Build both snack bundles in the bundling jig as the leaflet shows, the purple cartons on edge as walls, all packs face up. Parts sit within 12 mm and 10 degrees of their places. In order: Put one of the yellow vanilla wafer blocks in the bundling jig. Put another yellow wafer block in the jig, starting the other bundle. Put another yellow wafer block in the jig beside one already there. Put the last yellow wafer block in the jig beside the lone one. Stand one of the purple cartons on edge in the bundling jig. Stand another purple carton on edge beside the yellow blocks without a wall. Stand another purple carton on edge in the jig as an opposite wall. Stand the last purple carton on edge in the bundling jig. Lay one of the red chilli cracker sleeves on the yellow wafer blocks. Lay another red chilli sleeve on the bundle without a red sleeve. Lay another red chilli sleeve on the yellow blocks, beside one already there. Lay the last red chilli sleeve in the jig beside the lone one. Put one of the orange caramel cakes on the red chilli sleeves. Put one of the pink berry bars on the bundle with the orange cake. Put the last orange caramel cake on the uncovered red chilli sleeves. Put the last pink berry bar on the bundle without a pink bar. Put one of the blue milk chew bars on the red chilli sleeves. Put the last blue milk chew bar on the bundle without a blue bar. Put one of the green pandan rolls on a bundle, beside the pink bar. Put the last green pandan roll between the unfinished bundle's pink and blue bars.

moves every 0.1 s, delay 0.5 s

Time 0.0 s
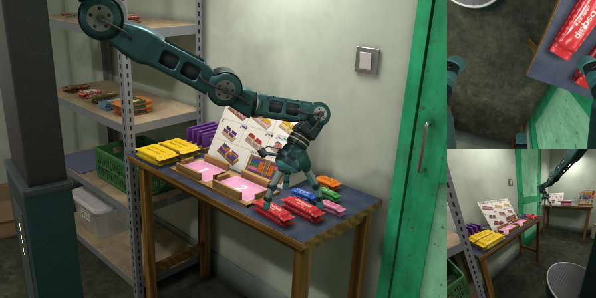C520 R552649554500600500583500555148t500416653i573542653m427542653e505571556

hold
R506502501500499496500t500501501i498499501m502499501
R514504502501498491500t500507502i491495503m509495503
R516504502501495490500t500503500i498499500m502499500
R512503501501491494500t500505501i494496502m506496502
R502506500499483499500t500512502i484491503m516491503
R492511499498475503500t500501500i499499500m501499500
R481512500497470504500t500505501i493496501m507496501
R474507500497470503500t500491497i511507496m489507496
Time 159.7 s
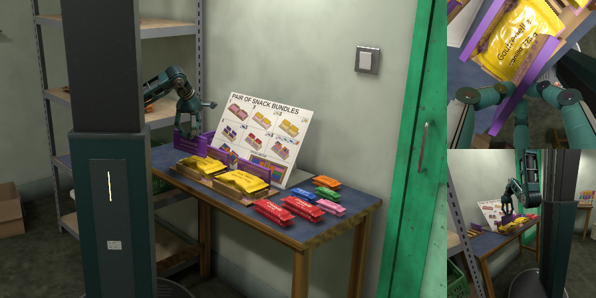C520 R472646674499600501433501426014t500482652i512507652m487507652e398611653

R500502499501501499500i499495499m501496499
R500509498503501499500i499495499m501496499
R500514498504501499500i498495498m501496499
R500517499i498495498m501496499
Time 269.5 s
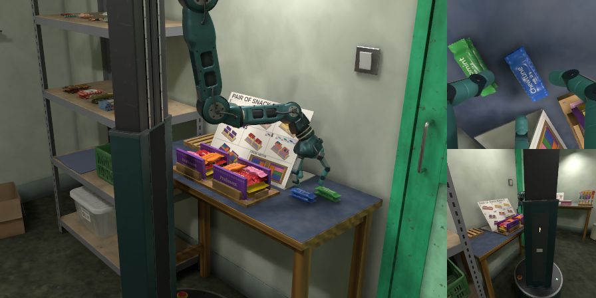C520 R575667626500600500403501525078t500452653i541524652m459524653e496600611

R500507500t500512500i489494500m511494500
R500502500t500513500i489494500m511494500
Rt500506500i490494500m507496500
Rt500506500i495497500m505497500
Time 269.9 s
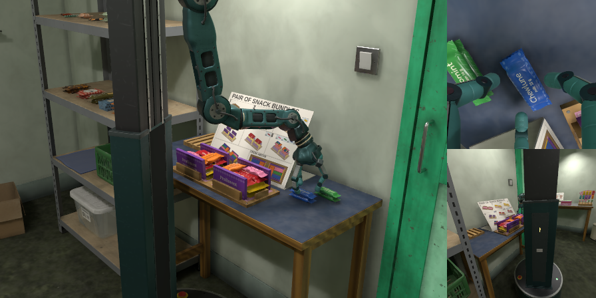C520 R575676626500600500403500525058t500464653i533519653m468519653e497600611

Rt500502499i498499499m502499499
Rt500504499i497498498m504498498
Rt500503499
Rm503498499
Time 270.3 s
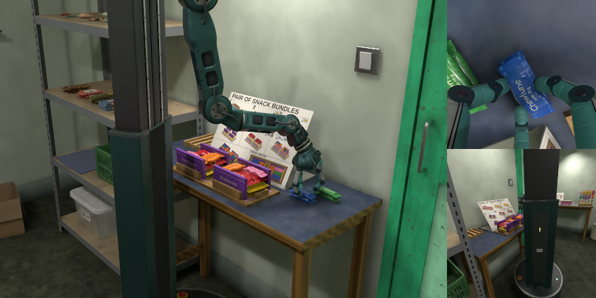C520 R575678626500600500403500525031t500477653i522512653m479512653e498600611

hold
hold
R500497500
R500492500
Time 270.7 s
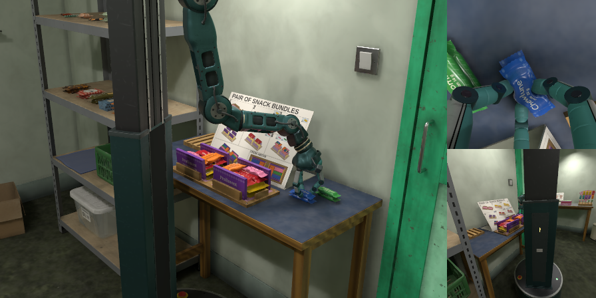C520 R575678626500600500403500525026t500480652i519511652m482511652e497600611

R500483500
R500477500
R499482500
R499493500
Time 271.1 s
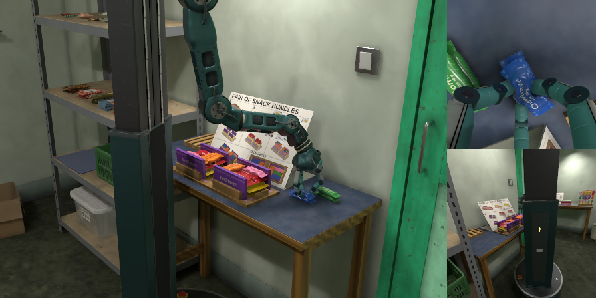C520 R575677626500600500403500525023t500481652i519511652m483510652e497600611

hold
hold
hold
hold
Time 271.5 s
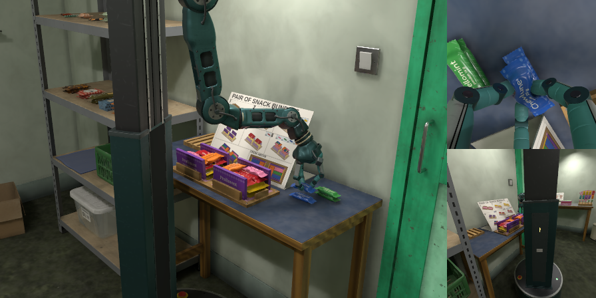C520 R575670626501600500403501525023t500481652i518511652m483510652e495600611

R493492500499500501500
R485483501498500503500
R471475503497500505500
R460471504495500507500
R451471505493501509500
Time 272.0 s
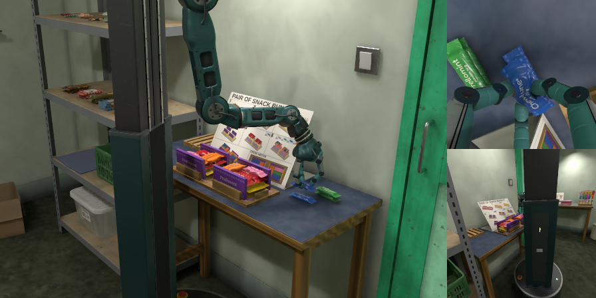C520 R575670626500600500403500525023t500481652i518511652m483510652e495600611

R447475507492502511500
R444483509490502512500
R443491511488502512500
R445496512487502513500
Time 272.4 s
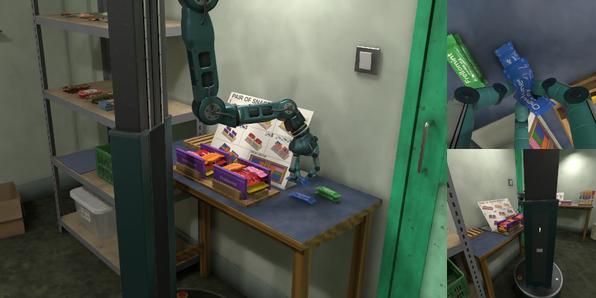C520 R566662627496600497403497525023t500481652i518511652m483510652e489601609

R450498511487502513500
R463504509490502511500
R477511505493501507500
R488516501497501504500
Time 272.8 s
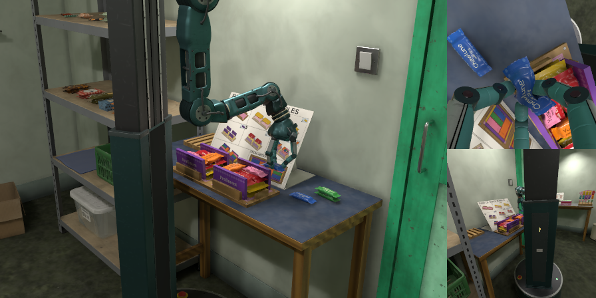C520 R544653629482597485405487528022t500481652i518510652m484510652e483601606

R494518499
R497519498500500501500
R498517498
R499510499
